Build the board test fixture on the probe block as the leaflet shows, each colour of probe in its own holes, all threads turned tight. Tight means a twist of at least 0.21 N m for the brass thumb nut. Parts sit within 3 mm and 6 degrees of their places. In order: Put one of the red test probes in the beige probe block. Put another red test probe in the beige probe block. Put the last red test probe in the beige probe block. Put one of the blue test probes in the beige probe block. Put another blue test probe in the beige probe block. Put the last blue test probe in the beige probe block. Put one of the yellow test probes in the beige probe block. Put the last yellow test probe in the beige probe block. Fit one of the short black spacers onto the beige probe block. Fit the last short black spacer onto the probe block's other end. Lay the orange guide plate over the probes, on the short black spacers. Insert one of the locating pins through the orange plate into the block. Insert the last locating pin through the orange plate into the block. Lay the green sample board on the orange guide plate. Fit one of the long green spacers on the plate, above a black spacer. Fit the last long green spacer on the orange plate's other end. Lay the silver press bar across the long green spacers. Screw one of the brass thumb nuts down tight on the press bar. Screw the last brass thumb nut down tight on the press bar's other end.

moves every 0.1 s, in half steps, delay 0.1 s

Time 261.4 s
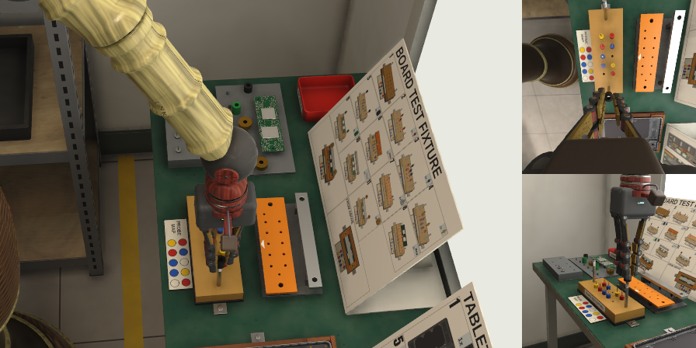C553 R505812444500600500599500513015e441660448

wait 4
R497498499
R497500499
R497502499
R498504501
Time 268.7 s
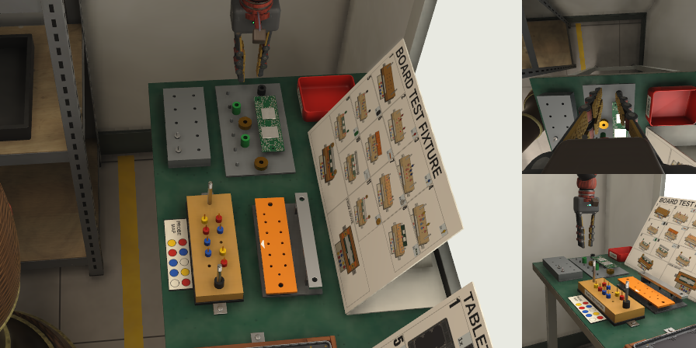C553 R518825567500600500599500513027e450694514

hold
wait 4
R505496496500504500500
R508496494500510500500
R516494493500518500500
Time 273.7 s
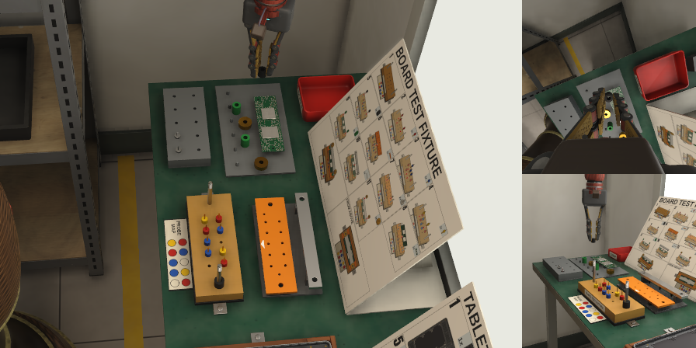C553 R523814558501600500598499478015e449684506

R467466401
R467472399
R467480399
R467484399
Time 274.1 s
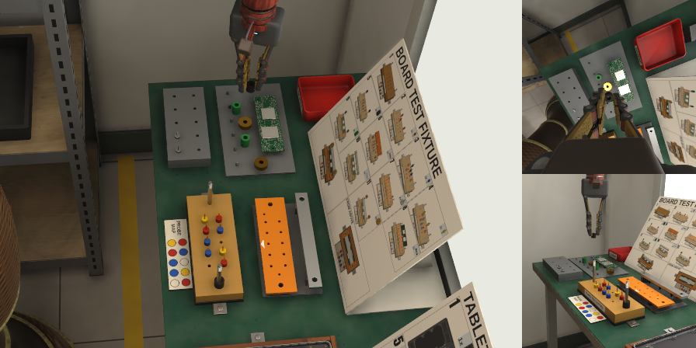C553 R516807537501600501598500478015e444670494

R464490398
R465490400
R467494399
R467498399
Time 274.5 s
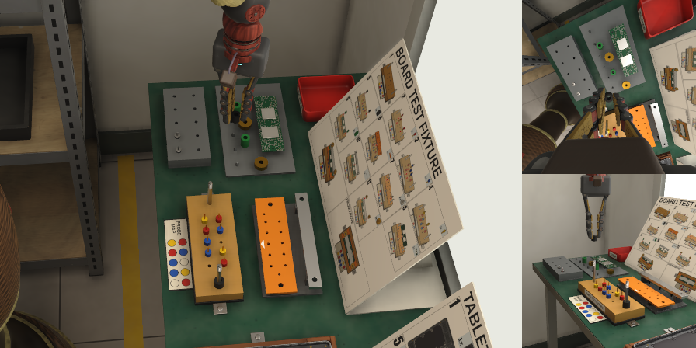C553 R509805515500600501598500478015e440662482

R466502402
R465506406
R472512421
R477516438
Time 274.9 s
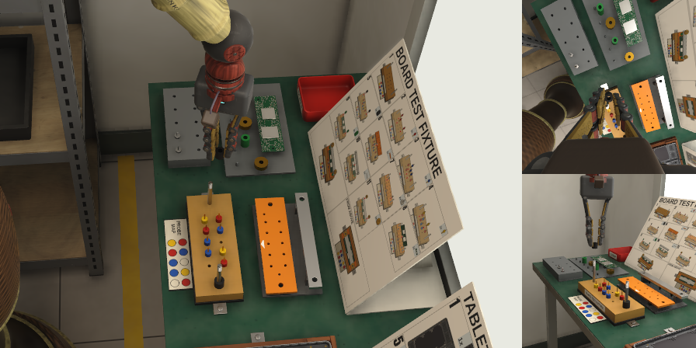C553 R502807494500600500598500478015e437658472

R487518464
R494516487
hold
R496500502
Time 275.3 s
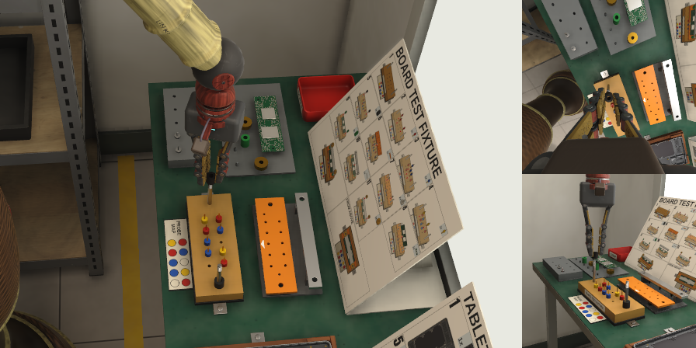C553 R500811487500600500598500478015e438659470

hold
hold
hold
hold
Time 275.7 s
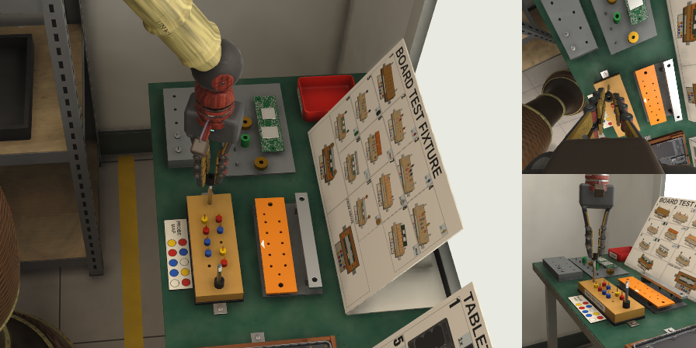C553 R500811487500600500598500478015e438659470

hold
R496498502
hold
R498496501
R498496501502500499500
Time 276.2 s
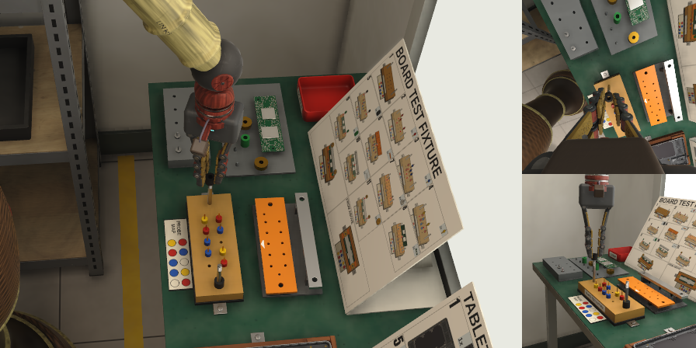C553 R500811487500600500598500478015e438659471

hold
hold
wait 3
R498498501
R501500502
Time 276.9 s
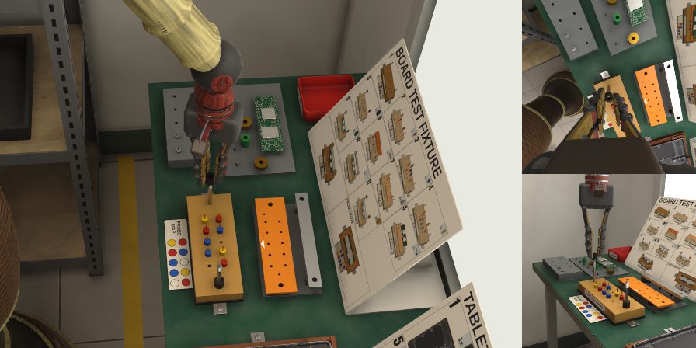C553 R500812488500600500598500478015e438659470

R501502502
R498502501
R496504500
R497504499
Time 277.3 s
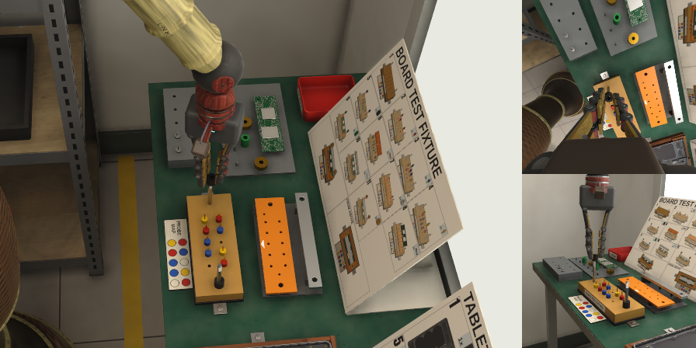C553 R500813488500600500598500478015e439660471

R497502499
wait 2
R498496501
R498498501
R498510501
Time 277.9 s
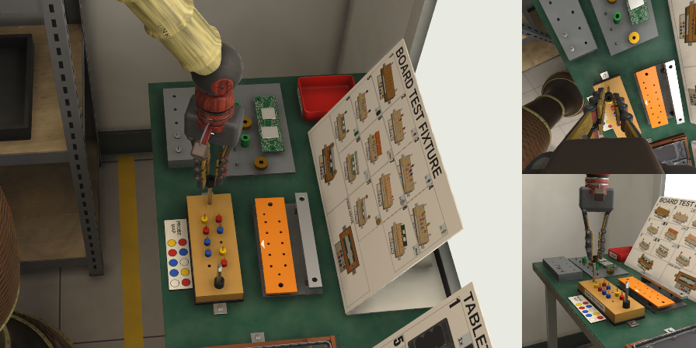C553 R500814488500600500598500478015e439661471

R497522499
R497538499
R498548501
R498548501
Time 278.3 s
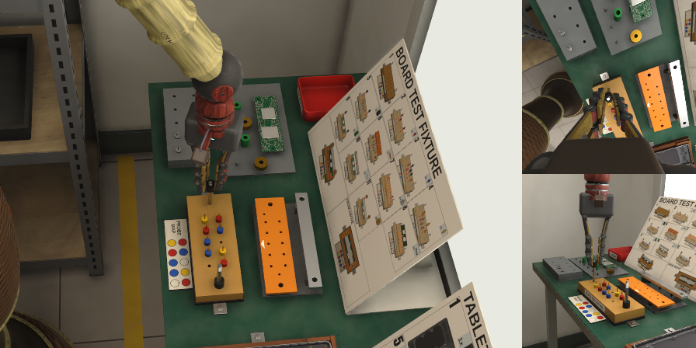C553 R500820488500600500598500478015e444666472

R499538498
R499526498
R500516500
hold
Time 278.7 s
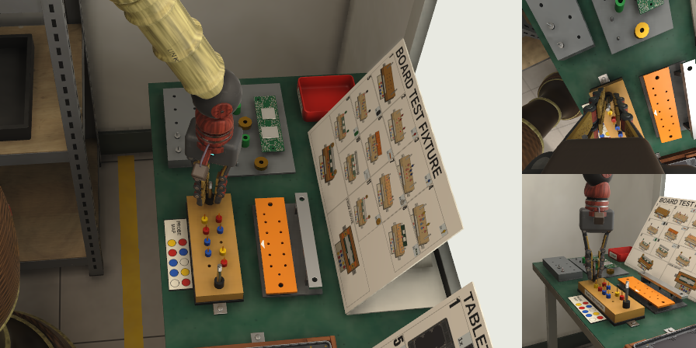C553 R500829488500600500598500478015e447671473

hold
R498498501500500500510
R498498501500500500508
hold
hold
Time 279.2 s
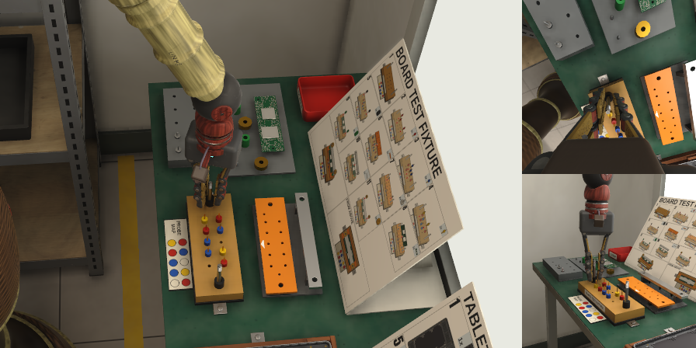C553 R500829488500600500598500478015e447671473

hold
hold
R497496499
hold
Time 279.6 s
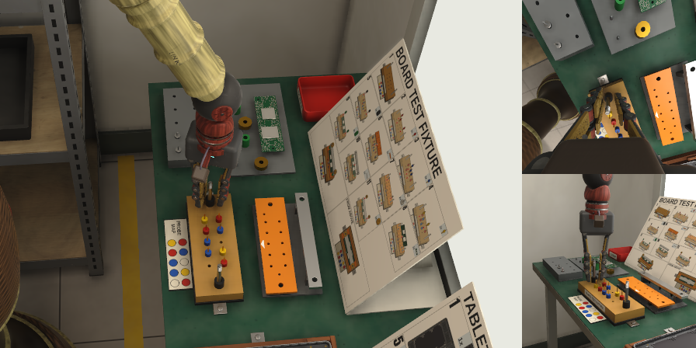C553 R500830488500600500598500478024e447671473

hold
hold
R497484499
R497470499
R498444501
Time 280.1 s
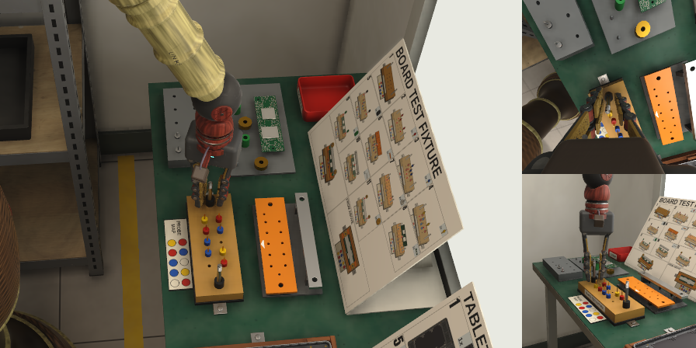C553 R500828488500600500598500478024e446669472

R498426501
R500414500
R501418497498496501540
R519436488500492500500
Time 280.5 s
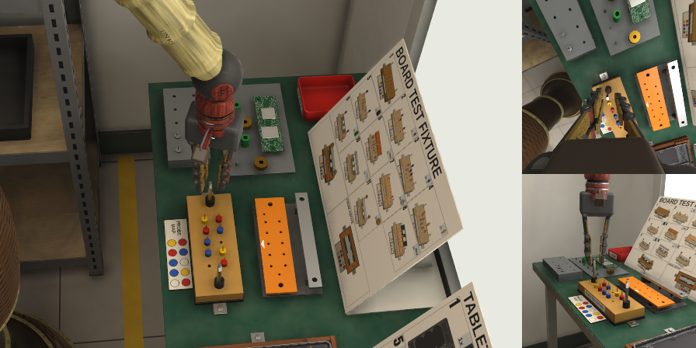C553 R500812488500600500598500478024e438659470

R539458474500488500500
R561484460501484502500
R575506452501482502500
R578526448500480500500
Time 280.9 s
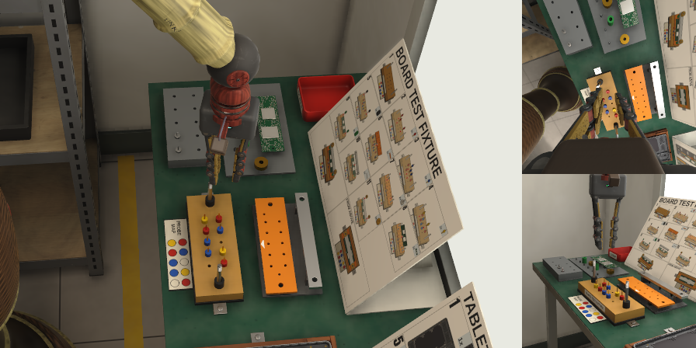C553 R511805481500600501599500488031e443661466

R574534450499480498500
R565544454499480498500
R556550463499482498500
R537552475498486496500
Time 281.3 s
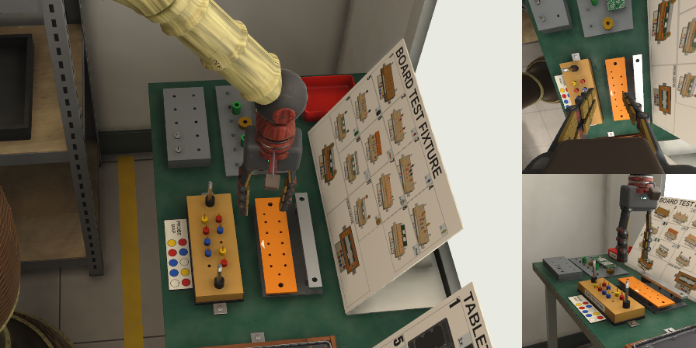C553 R527814471499600501600501504063e455673461

R518550486498488496500
R503536497
R498520501
R498506501
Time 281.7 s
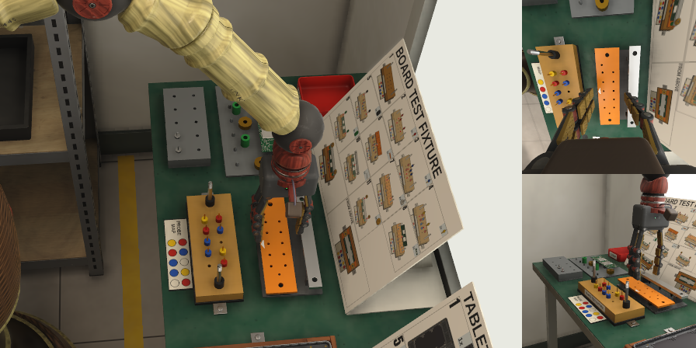C553 R531824468499600500599501511064e459679461

hold
hold
hold
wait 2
R496508500
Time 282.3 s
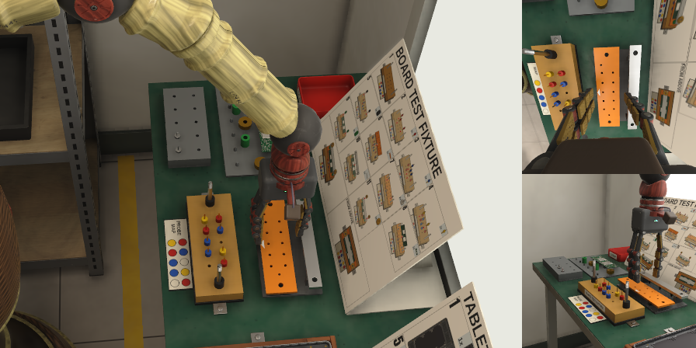C553 R531825468500600500599500510064e459679461

R493520499
R493532499
R496534500
R496528500
